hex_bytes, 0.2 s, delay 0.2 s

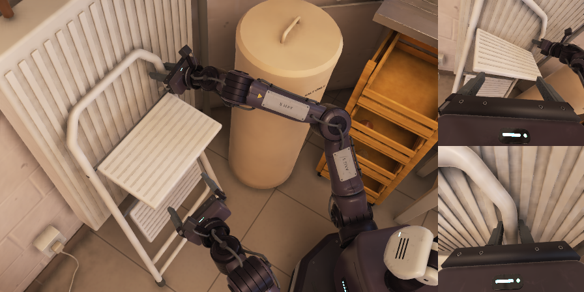R -157 964 828, -80 38 46, 48 -4 88, 31. L -50 964 431, -45 35 82, 68 -46 56, 110. Camera 1691, 2 86 51, 100 -3 0

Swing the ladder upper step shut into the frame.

7FC7FD7DB7FC80E7FCFFF800800800800800800000
